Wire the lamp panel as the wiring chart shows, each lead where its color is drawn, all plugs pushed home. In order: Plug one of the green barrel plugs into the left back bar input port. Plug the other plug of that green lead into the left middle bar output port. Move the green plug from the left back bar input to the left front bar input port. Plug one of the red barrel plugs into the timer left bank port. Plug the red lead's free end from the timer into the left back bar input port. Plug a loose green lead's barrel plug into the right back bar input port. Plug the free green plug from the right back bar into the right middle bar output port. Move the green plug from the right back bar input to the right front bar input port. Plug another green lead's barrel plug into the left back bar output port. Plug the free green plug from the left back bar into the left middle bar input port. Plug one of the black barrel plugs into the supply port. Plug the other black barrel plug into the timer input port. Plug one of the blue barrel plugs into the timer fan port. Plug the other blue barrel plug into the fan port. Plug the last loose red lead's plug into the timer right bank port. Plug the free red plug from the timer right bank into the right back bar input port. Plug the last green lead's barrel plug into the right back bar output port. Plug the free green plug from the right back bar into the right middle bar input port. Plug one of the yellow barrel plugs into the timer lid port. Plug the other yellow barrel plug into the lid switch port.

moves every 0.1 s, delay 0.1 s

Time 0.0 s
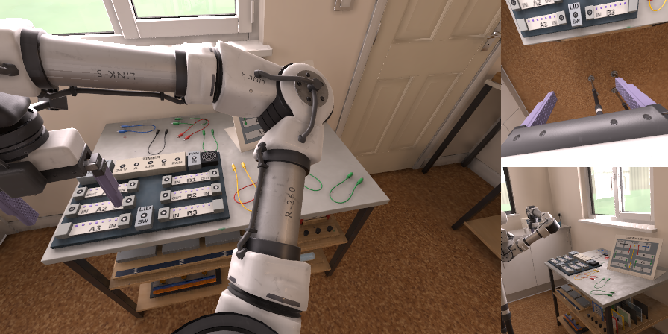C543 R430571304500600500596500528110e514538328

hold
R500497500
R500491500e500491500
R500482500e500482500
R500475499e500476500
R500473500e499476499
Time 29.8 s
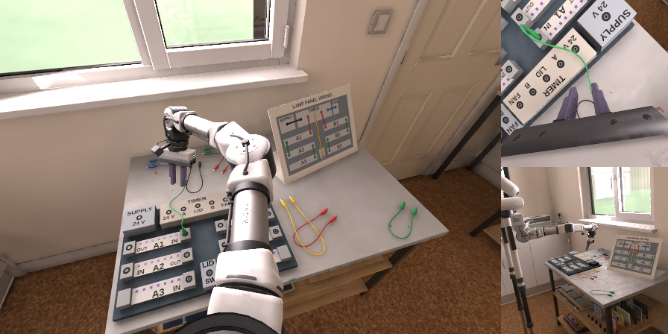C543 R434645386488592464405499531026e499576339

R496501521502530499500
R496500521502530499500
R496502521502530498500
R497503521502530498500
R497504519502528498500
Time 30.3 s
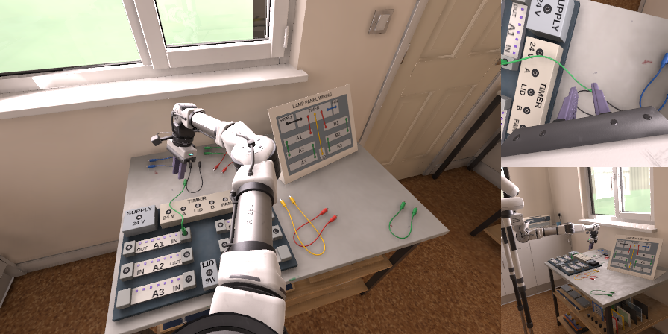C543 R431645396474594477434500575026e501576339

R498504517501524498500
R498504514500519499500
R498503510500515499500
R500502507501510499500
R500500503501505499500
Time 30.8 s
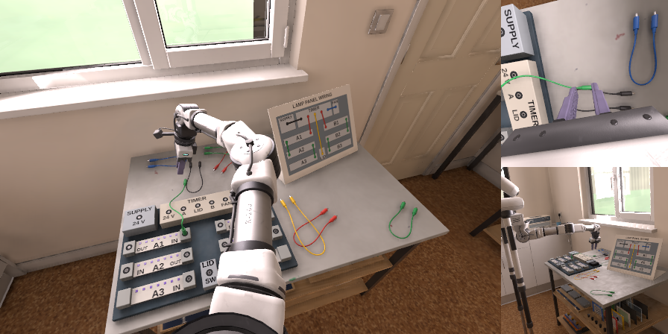C543 R430647404470595490468500595026e501576339

R500500501
hold
hold
R501500499501495497500
R503501498502490493500
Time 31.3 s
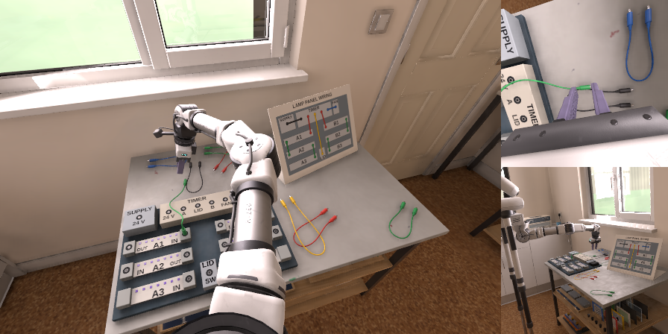C543 R430647405470595492473500596026e501575339

R504501497505484488500
R504501497507480484500
R504500497509478483500
R505500497510478483500
R505500498512478485500
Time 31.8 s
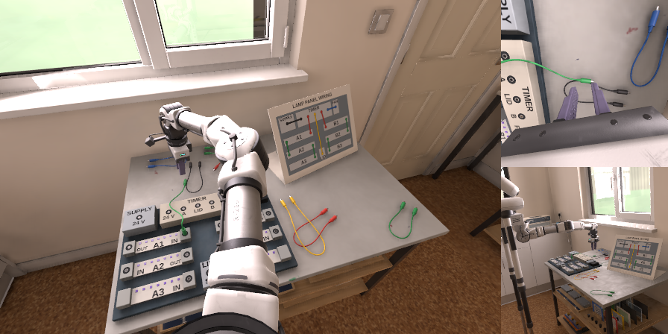C543 R432647404493600496447500585026e494571339

R503499499513477486500
R503499499514477487500
R502499499515478488500
R502499500516478489500
R501498500516478491500
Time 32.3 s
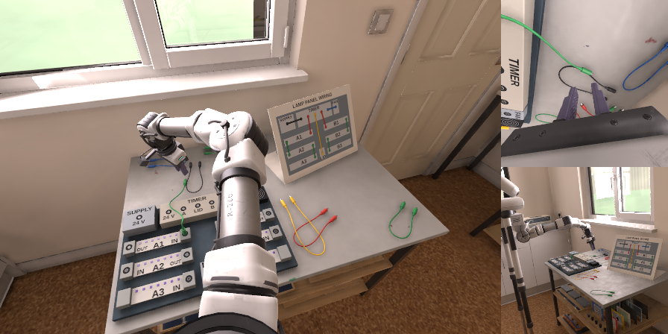C543 R434647403515597522418500557026e493562338

R500498500517478492500e512487497
R500498500518478493500e517493498
R498498500518478495500e520496498
R497499499518478497500e522503499
R497504498516481498500
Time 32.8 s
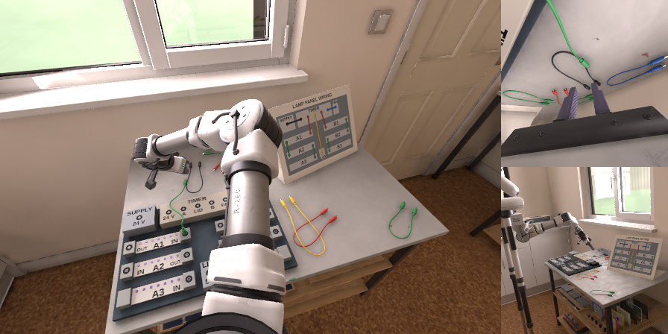C543 R434646403512582556402500520026e500556336

R498511498513484499500
R498519497510488500500
R499525496508491501500
R498523496506493501500
R499517498504495500500
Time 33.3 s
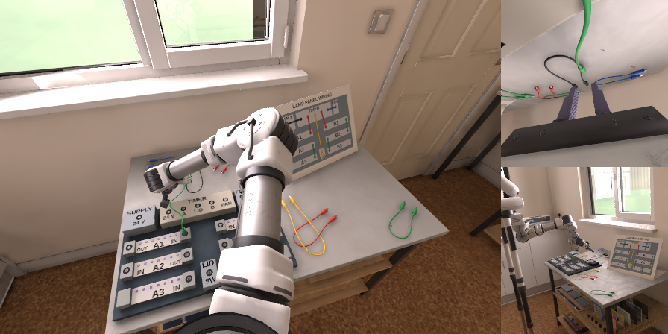C543 R433653402496568573400500494026e506561337

R499509499
hold
hold
hold
R501501501499500500500
R500502502498498501500
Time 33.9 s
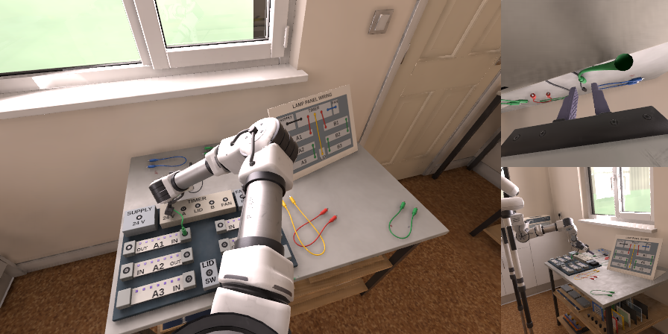C543 R432658401492565575401500490026e507566337

R500504503496497501500
R500504504495497500500
R501504504495498499500
R500504503496497499500
R500505503496497499500
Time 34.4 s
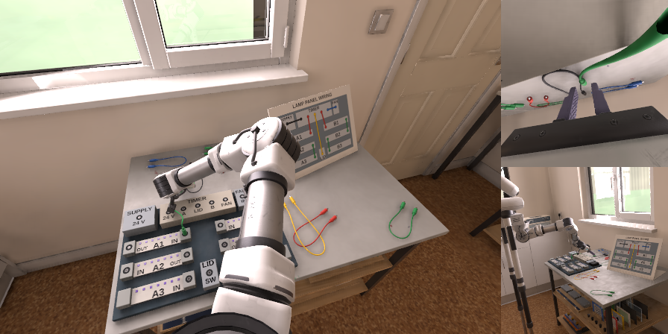C543 R432659403490570571401499486026e508565337

R501505503495497499500
R501505503496498500500
R500505502498499500500e498499500
R500505502
R499505502
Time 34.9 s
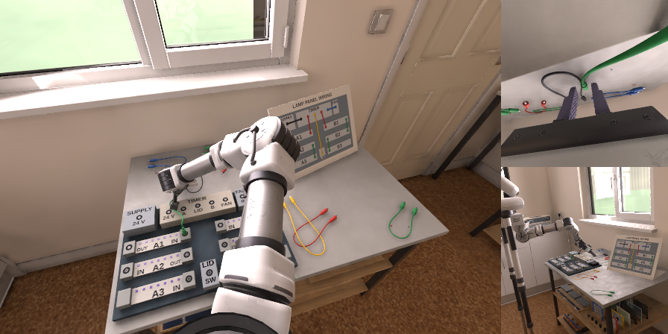C543 R433662404487574566402499482026e507565337

R500506501
R499506500
R500506500
R500500500
hold
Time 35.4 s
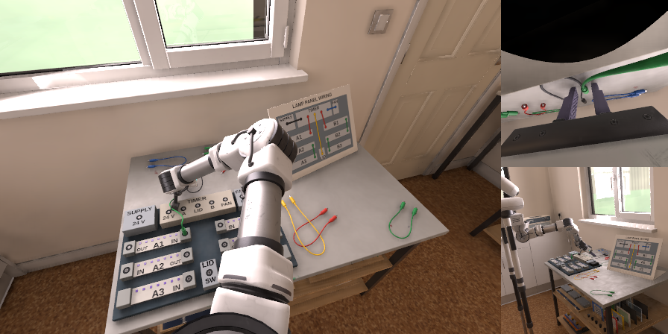C543 R432664405488574566402500482026e507566338

hold
hold
hold
hold
R499500502
R499500503500500500474
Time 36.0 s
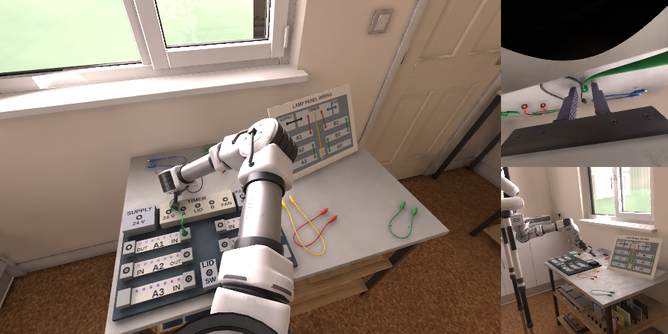C543 R433663405488574566402499482026e507566337

hold
R500500501
hold
hold
hold
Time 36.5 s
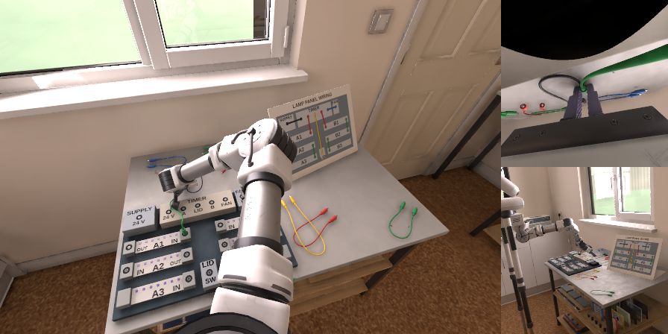C543 R432663405488574566402499482011e507566337

R500499500
R500496500
R501493498
R502488495498502500500
R503484492496504499500
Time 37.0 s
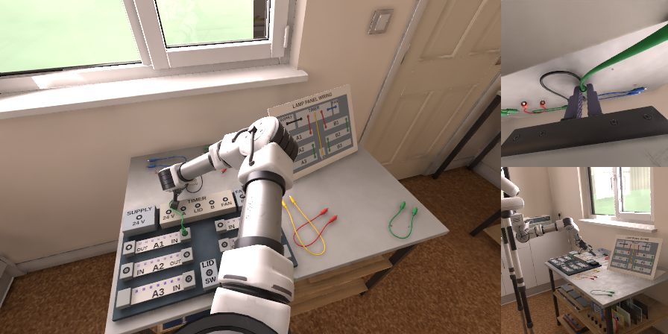C543 R433662405488574566402499482010e507565337

R504479488492508499500e505487497
R507476483489511499500e506488497
R509474478485515499500e505484496
R510474474483518500500e503480495
R510474470480520501500
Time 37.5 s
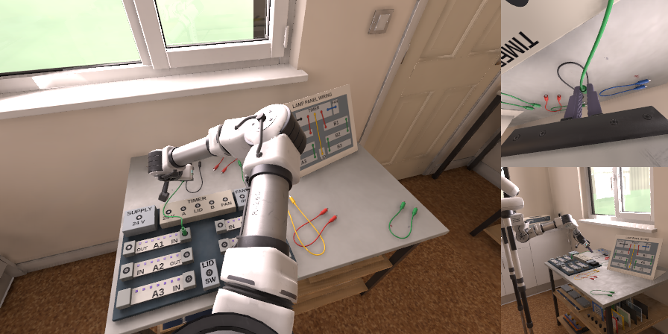C543 R436650397500585552400499501010e509558336

R510474468479521502500
R509477466479522504500
R509481464480523506500
R509486463480522508500
R509489461480522509500
